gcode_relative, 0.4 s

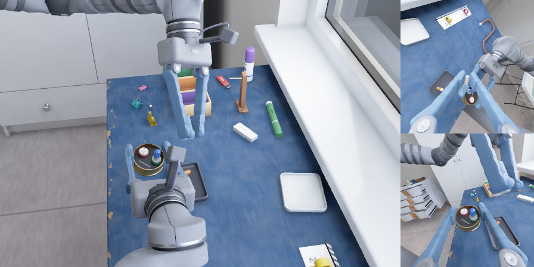R 497 17 119, -10 97 -20, 99 8 -12, 55. L 577 2 176, -4 -67 -74, -75 -47 47, 10. Camera 488 -600 713, 13 73 -67, 98 -17 0

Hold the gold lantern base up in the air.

T1 G91 G1 X28.8 Y-1.4 Z54.9 A10.2 B4.4 C4.8 S45.2
T2 G91 G1 X-18.3 Y0.4 Z58.0 A-18.3 B-8.9 C-17.3 S0.0
